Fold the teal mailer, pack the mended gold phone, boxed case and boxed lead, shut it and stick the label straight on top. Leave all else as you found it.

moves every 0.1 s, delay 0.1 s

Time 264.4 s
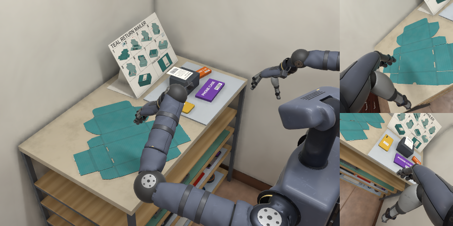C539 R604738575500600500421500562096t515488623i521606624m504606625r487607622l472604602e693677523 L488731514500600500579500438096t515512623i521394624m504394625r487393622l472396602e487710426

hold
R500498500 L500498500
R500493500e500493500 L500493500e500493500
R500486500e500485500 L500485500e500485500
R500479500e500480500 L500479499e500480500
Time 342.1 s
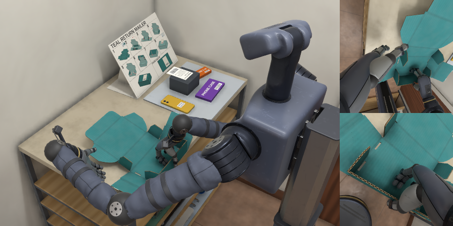C539 R501783516524596484418528550034t515519625i523568623m506568624r490541565l479539558e582759534 L447749495590514540521403487055t582427590i524362602m504352606r483357599l461377585e467726418

Lt433589513m500514501r504508504l507498498
Lt445556496l505499499
Lt468528489r501503500
Lt489512492
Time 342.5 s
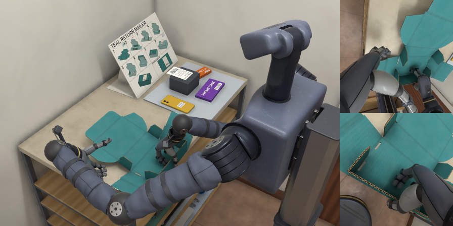C539 R501783516524596484418528550034t515519625i523568623m506568624r490541565l479539558e582759534 L447749495590514540521403487096t520531612i521370607m504369608r488367604l468375583e467726418

hold
Lt498502497
L501510509500497497500
L504522521498491494500
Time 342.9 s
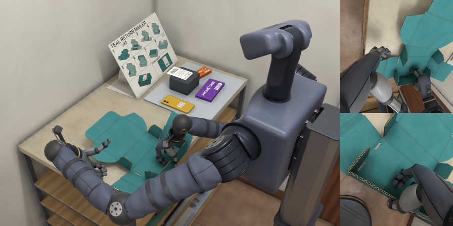C539 R501783516524596484418528550034t515519625i523568623m506568624r490541565l479539558e582759534 L447750496590514541521403487096t516536607i521370607m504369608r488369604l469375583e467726418

L506531529497487491500
L506532531497486491500
L507526529498489493500
L509515526498494496500
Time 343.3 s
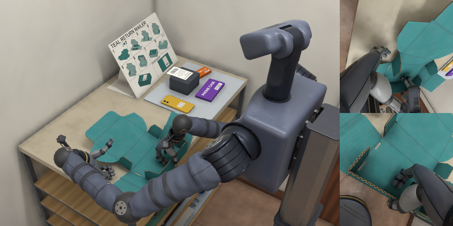C539 R501783516524596484418528550034t515519625i523568623m506568624r490541565l479539558e582759534 L449762508583505556510401494096t515536607i521370607m504369608r488369604l469375583e471732424

L511508524499497498500
L512503522
L517500515503505506500
L523498504507512517500
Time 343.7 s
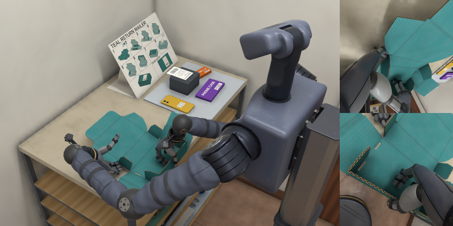C539 R501783516524596484418528550034t515519625i523568623m506568624r490541565l479539558e582759534 L455764518581504559509401495096t515536607i520369606m504369608r488369604l469375583e473735429

R500508501 L527498496512514526500
R498508502e496498506 L528499490516511532500i502502501
R496508504e494496510 L526501489517506533500m499502500
R494508505e494495510 L524504490518501531500
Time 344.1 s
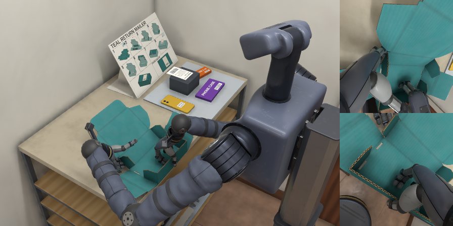C539 R500783517524596484419529551034t515518625i522567623m506568624r490541565l479539558e580758536 L467765514581533548550418471096t515536607i520369605m505369608r488369604l469375583e479740413

R493507506e494494509 L521508491519498528500i502503502
R493507506e494494509 L519512492518496527500i502503503m499502501
R494507506e495495509 L518515493518495527500i502504504m499503502
Re496496509 L518518493517494526500
